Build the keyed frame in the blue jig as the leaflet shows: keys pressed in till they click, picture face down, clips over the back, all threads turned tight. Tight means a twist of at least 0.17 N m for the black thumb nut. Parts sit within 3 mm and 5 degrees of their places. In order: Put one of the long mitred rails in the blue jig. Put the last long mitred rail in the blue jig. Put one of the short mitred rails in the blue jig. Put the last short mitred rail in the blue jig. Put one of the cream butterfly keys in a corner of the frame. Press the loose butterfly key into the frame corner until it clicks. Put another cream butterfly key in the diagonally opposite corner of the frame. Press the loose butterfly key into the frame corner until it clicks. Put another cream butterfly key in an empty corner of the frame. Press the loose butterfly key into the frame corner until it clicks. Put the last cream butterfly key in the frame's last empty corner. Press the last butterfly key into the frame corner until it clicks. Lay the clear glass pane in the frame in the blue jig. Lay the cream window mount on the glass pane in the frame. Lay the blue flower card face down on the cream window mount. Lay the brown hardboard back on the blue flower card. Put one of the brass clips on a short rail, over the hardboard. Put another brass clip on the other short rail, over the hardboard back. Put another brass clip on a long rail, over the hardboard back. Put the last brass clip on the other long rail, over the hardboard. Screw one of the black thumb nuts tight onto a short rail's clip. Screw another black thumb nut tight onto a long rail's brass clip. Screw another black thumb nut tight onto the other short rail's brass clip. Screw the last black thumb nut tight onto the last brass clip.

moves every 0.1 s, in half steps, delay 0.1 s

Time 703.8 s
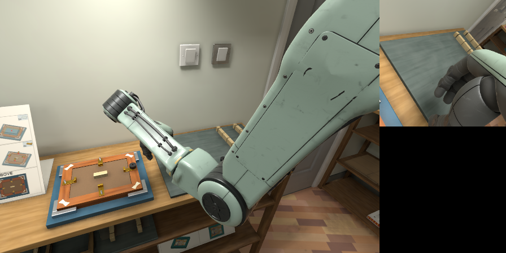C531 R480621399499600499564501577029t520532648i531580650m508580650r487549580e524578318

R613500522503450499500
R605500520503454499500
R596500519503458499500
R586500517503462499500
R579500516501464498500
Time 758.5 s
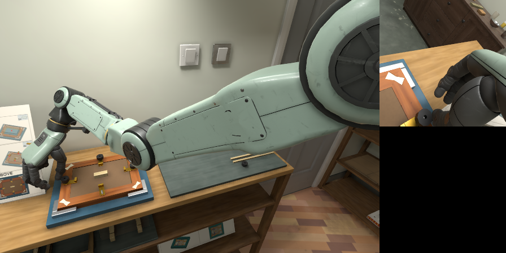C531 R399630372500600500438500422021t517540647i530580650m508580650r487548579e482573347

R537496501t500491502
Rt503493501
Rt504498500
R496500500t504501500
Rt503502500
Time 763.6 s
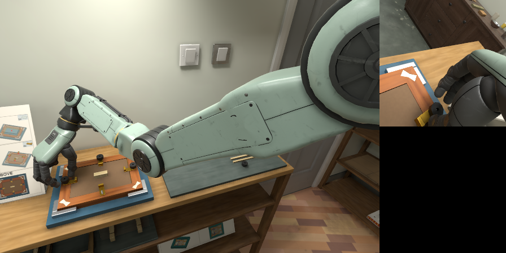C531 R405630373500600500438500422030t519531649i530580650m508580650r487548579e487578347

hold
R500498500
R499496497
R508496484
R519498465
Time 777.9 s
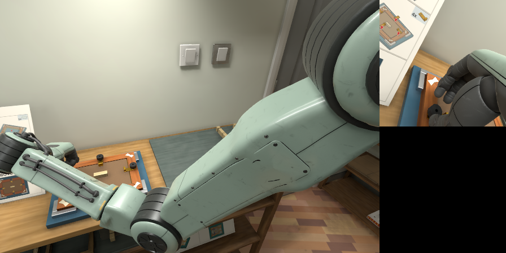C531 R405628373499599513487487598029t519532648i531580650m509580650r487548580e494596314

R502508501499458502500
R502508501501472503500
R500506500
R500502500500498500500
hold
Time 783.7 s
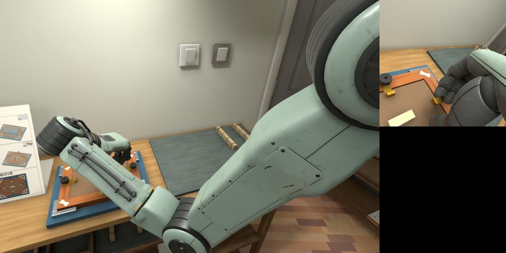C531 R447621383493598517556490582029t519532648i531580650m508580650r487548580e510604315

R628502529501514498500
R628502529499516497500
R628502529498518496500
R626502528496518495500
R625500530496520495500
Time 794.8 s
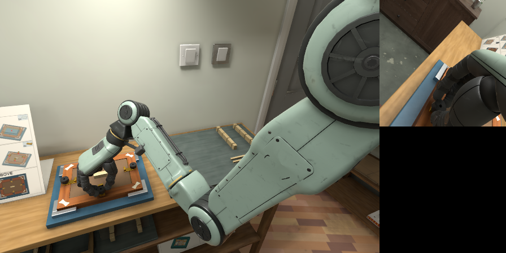C531 R439630364498600501411498455017t519537648i531573649m508573650r487552568e521605325

R490496494498500496500
R492498479t500502499i500502500m500502500
R492498463t500501499i500503500m500504500
R479498461t501503499i500504500m500505500
R465500474t502505498
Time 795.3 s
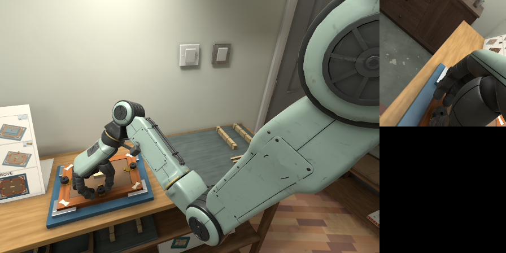C531 R437630360500600500411500455028t517528649i531575649m508575650r487552568e520605324

R457500497t500508498
R460500520t498508498
R476500535t495505499
R496498545t495501500
R520498536t498498501m500501500r500499502
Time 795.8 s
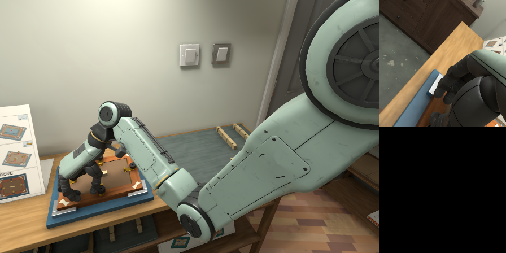C531 R428630360501600500411500455023t520536647i531578649m508579650r487552568e515603327

R536500522t500496501r500499503
R539502501t501496501i500501500m500501500r500498504
R535500481t502496501
R522500464t504496502
R504502455t506498501
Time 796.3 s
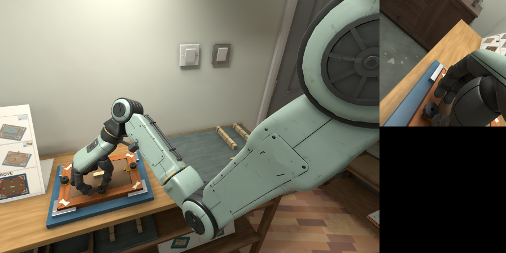C531 R436630364500600500411500455028t515532648i531579649m508580650r487550572e518604327

R482502461t506502500
R465500474
R455500496t502507499
R459500517t499508499
R476500535t496507499
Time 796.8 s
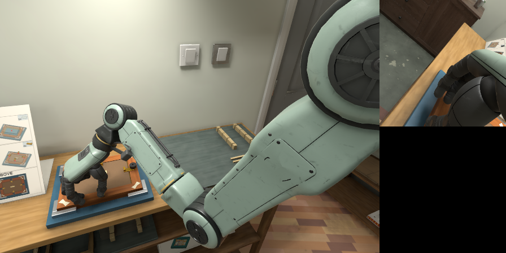C531 R432630357500600500411500455032t524529649i531579649m508580650r487550572e517604324

R494498544t493503499
R516500538t493498500
R534500525t494495501
R541500502t497494501
R538500481t500492501
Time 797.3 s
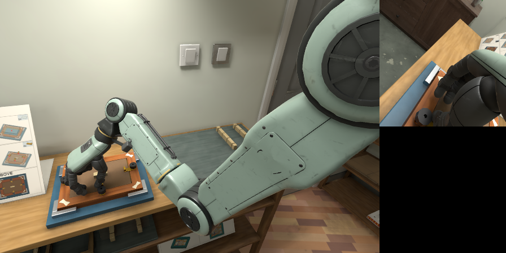C531 R433630366500600500411500455022t516539647i531579649m508580650r487550572e517603328

R522500464t503492501
R504502455t506495501
R482502461t507500501
R463500475t506504500
R455500496t503507500
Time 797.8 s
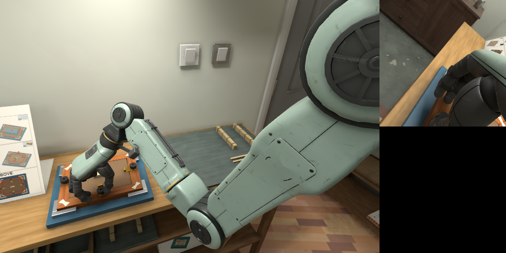C531 R436630358500600500411500455036t518525649i531579649m508580650r487550572e520605323

R459500517t500510499
R475500534t496509499
R492500544t492506499
R514500542t490501499
R534500528t492496500
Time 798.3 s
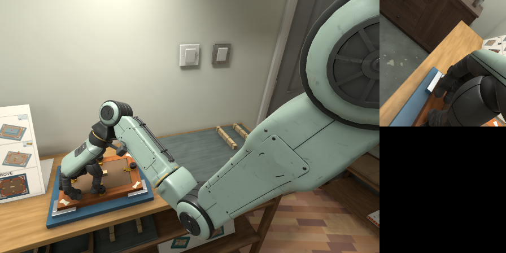C531 R429630362500600500411500455021t524539648i531579649m508580650r487550572e514603328

R542500505t495492501
R539500482t499491502
R522502464t502491502
R503502457t505494502
R482502461t507499501
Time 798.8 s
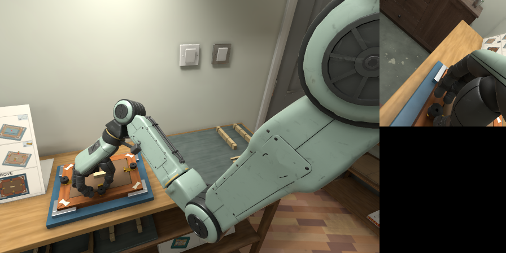C531 R437630362500600500411500455030t511530648i531579649m508580650r487550572e520605325

R465502474t507504500
R456502495t505508499
R457500516t501511498
R472498534t497510498
R491498546t492507499
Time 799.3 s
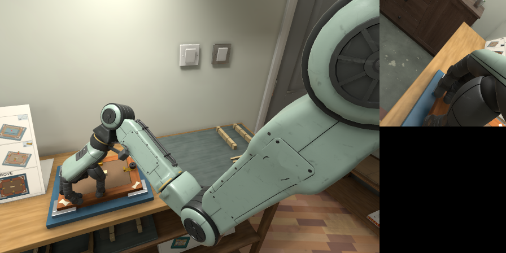C531 R430630357501600499411501455032t528529649i531579649m508580650r487550572e516604325

R514498542t490501500
R534500528t492497501
R542500505t495493501
R539502486t498491502
R524502484t502491502
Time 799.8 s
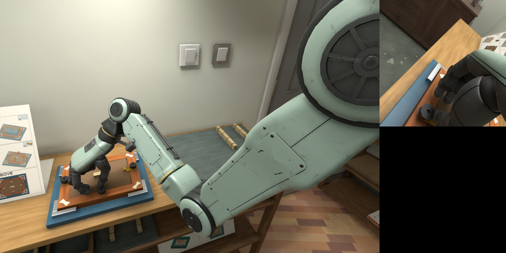C531 R434630365500600500411500455021t515540647i531579649m508580650r487550572e517603328

R508502491t505493502
Rt505497501
Rt504499500
Rt502502500
hold
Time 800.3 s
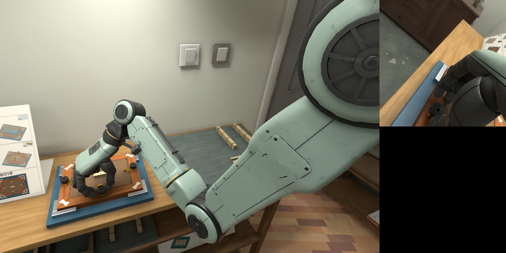C531 R437631363500600500411500455031t518529649i531579649m508580650r487550572e519605326

R500498500t500503500
R500490500t500503499
R498480503
R487482525t500503499
R478488543t500501500r500500502
R484496535t500499501i500501501r500499505
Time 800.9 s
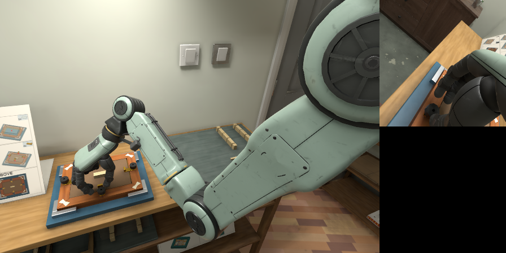C531 R436627365500600500411500455027t519533648i531579649m508580650r487550572e517603328

Rr500499506
Rt501499500
Rr500500503
hold
hold
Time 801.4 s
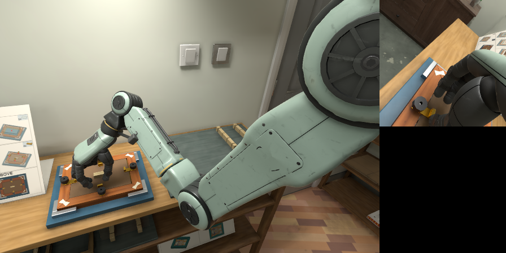C531 R434627370500600500411500455029t519532649i531580650m508580650r487549579e515602332

hold
R497500501
hold
R500500500
hold
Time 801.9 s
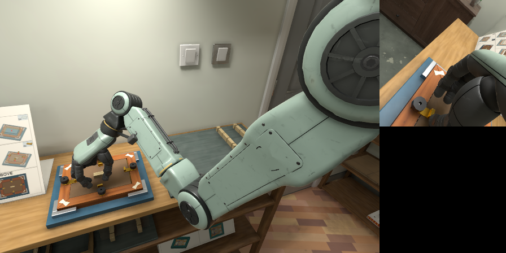C531 R434627370500600500411500455029t520532649i531580650m508580650r487549580e515601332

hold
R502508513
R503518523
R503524518
R502522508
R502514504
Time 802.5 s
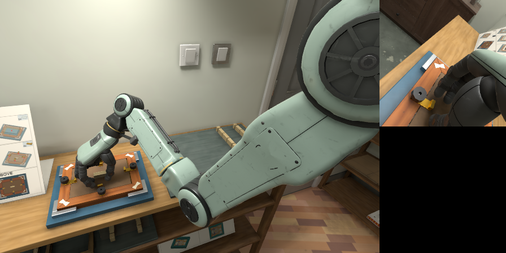C531 R434631373500600499411500455029t520532649i531580650m508580650r487549580e515601333

R505504503
R505500503
R505500503
R502500504
R502500504
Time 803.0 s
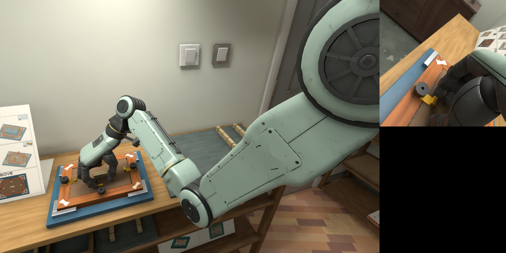C531 R435632374500600500411500455029t520532649i531580650m508580650r487549580e516601333

R502498501
hold
R497490498
R494480494
R488478481
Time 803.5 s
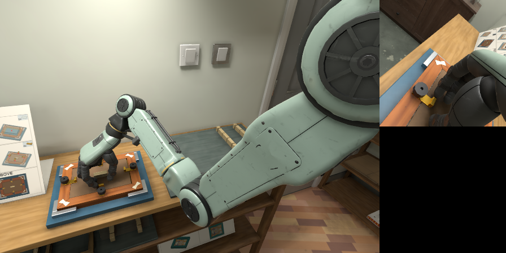C531 R435631374500600500411500455029t520532649i531580650m508580650r487549580e516601333

R482484463
R476492450
R472500446
R476504450
R483506459
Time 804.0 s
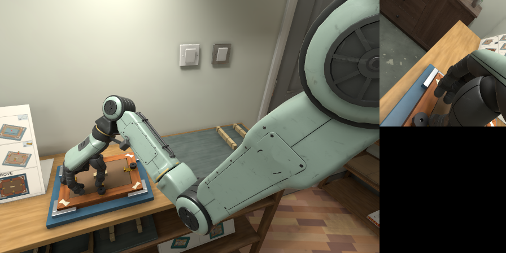C531 R429628363500600500411500455030t518531649i531580650m508580650r487549580e514602329

R492510474
R500514493
R503512502
R503504507
R504500521
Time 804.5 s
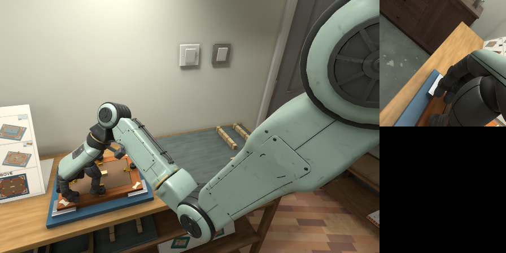C531 R428631359500600500411500455028t520533648i531580650m508580650r487549580e515603326

R506500536
R519500535t499497501
R535498526t499495501
R543500503
R538502484t500496501
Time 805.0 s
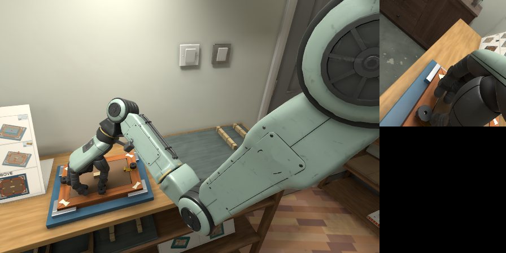C531 R434630366500600500411500455027t517534648i531580650m508580650r487549580e517603328

R522502483t502495501
R507502493
Rt503500500
Rt501502500
Rt501503500
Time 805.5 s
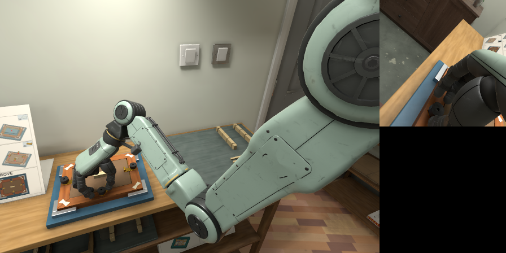C531 R437631363500600500411500455032t519529649i531580650m508580650r487549580e519605326

hold
Rt500503499
Rt500503499
R499500497t500503499
Rt500504499
hold
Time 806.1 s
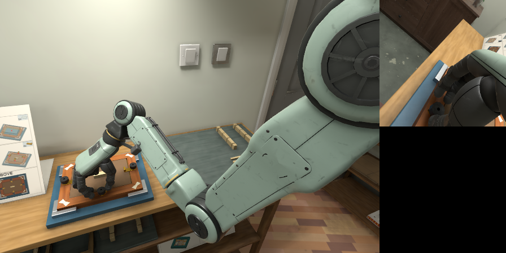C531 R437631363500600500411500455030t519531649i531580650m508580650r487549580e519605326

hold
hold
R500488500
R498478503
R487480525t501504500
R477490545t500501500
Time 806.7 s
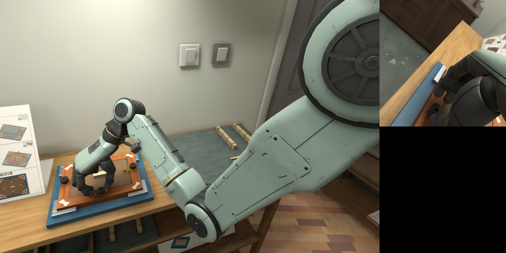C531 R437629363500600500411500455028t519533648i531580650m508580650r487549580e519604327

R484496535t500498501
R494498513
Rt500498500
R501498498
hold
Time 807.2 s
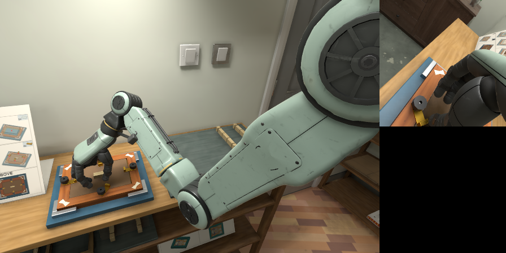C531 R434627370500600499411500455029t520532649i531580650m508580650r487549580e515601332

hold
R509502482
R520504463
R521514466
R513520480
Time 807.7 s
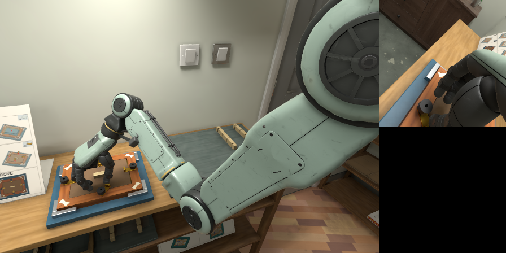C531 R437628365500600500411500455029t520532649i531580650m508580650r487549580e518604327

R504518493
R500508500
hold
hold
hold
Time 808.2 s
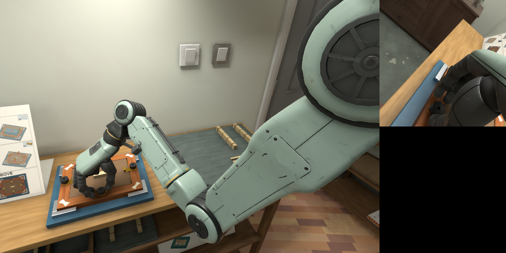C531 R438631363500600500411500455029t520532649i531580650m508580650r487549580e520605326

hold
R500490500500508500500
R502482501499518502500
R503486499500534504500
R503494499499550506500
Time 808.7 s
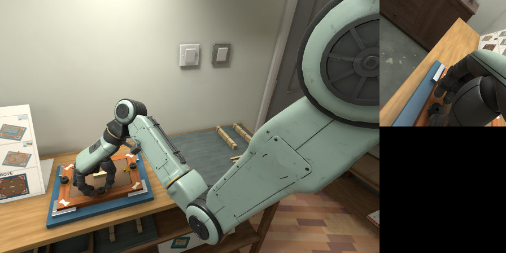C531 R438629363500600499408499461029t520532649i531580650m508580650r487549580e520605325

R503498499500556507500
R503500499500556507500
R503502499500556507500
R503500499502558508500
R503500499502558508500
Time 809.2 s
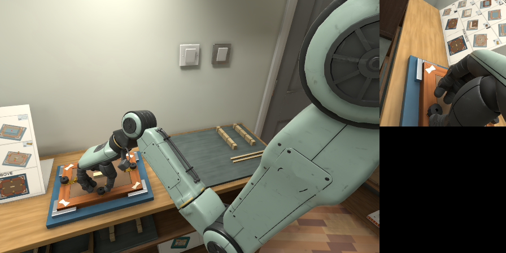C531 R438628364493600500401493511029t520532649i531580650m508580650r487549580e531610314

R503502499503554507500
R501506498504544505500
R501508498504530505500
R501506498503516502500
hold
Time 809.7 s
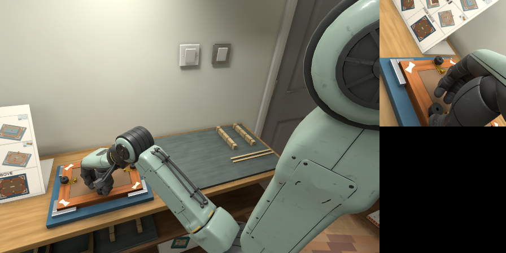C531 R439629364489599507417487554029t520532649i531580650m508580650r487549580e539611305

hold
hold
R499506502t500503500i500496500m500496500
R500508500t500505500i500494500m500495500
R500508500i500494500m500495500
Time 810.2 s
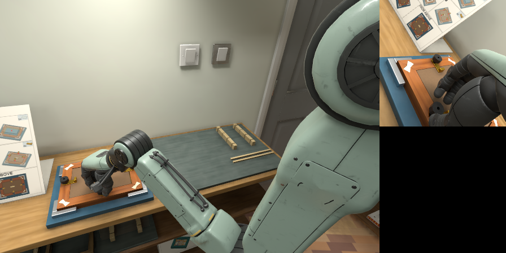C531 R438630364489599508417487555025t520533649i531578650m508578650r487549580e539611305

R500508500t500504500i500494500m500494500
Rt500499500i500494500m500494500
Rt500498500i500498500m500494500
Rt500506498i499496498m500497498
R500502500498496499500t502520495i498491497m499494496r500500497
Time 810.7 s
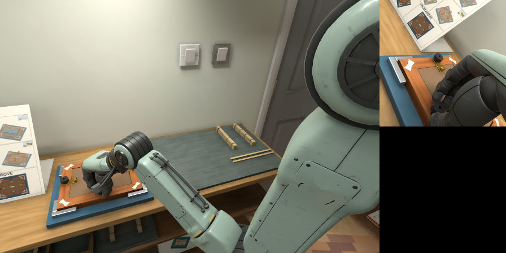C531 R438631364489599508417487554018t519534649i531571651m508570651r487549580e539611304

R503502499498476499500t503531490i497487495m499489494
R502500501500456500500t504532488i497485494m499487493r500500496
R501500503500448500500i497484494m499486494r500500497
R498500503500446500500i497483494r500500497
R498500503499444502500t502529489r500500497
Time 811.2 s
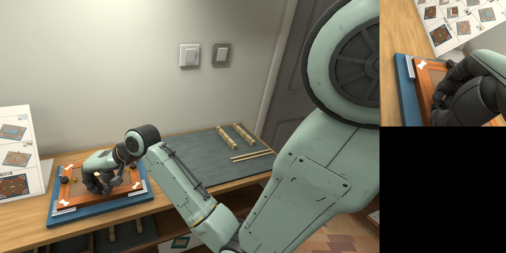C531 R439631364488599503404488525013t521539648i530571650m507570649r487549575e537611307

R499500502499444502500r500501497
R499500502500446500500t501529489r500501497
R499500502498446499500
R499500502498446499500t500529489r500501497
R499500502500448500500
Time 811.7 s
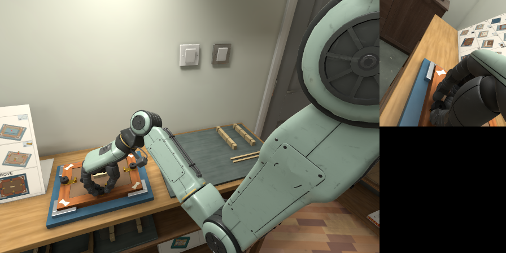C531 R439631364487599497404487474013t521539648i530571650m507569649r487550570e529609318

R499500502500468500500
Rr500501499
hold
hold
Rt500515495i499491497m501493497
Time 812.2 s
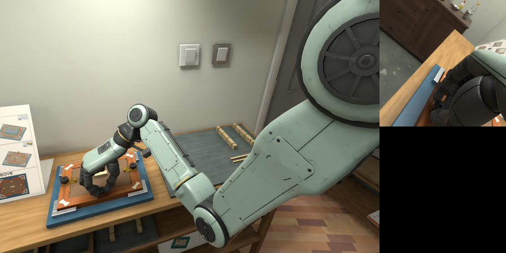C531 R439631364488599494411487456013t521539648i530571650m507570649r487552568e524606325

R498498499501500498500t501500500i500499500m500499500
R493498496506500487500t500499500i500501500m500501500
R490498494510500476500
R491498495509500482500t500501500i500501500m500501500
Rt500501499i500502500m500502500
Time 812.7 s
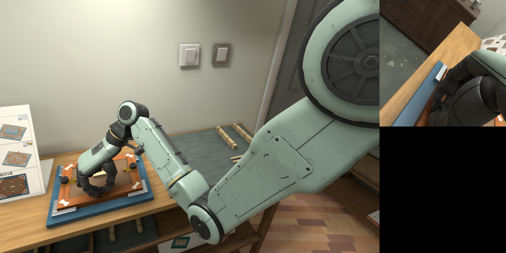C531 R438631363499600499411499455018t521534649i530572650m507571650r487552568e521605326

Rt500499499i500505500m500505500r500499501
Rt499497499i500508500m500508500r500498505
Rm501507500r500499506
Rt499498500r500499507
R501498503t499501500i500500499r500499506
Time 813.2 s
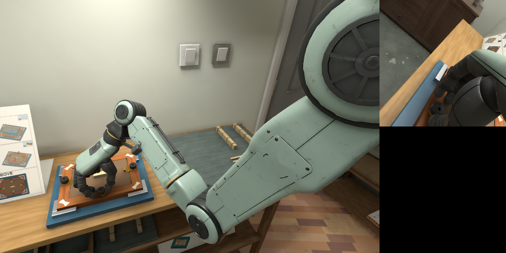C531 R438631363500600500411500455030t520530648i530580651m507579650r487550573e520605326

R508490510r500499505
R516484517r500499503
R514502516
R504522512
R491522511
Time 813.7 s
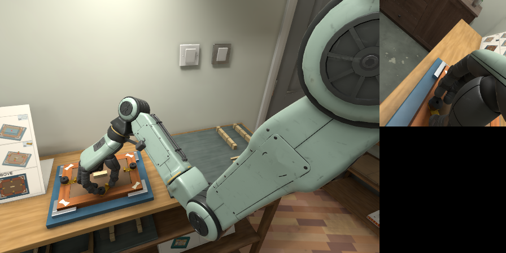C531 R440629366499600500411499455030t519532648i531581650m508580650r487548579e520604327

R482518517
R479506515i500497500
R482500510i500499500
R489500503
R491498499
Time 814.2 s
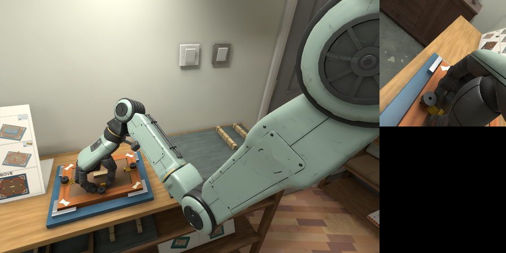C531 R435632369500600500410500455029t519532648i531580650m508580650r487548579e517603330

R493498500
R493500503
hold
hold
R503494499
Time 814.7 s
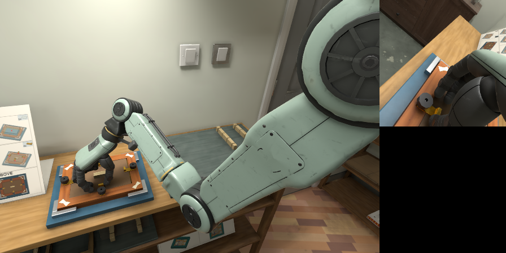C531 R434632370500600500410500455029t519532648i531580650m508580650r487548579e516602330

R503488499
R493482493
R480478483
R471486475
R469500474
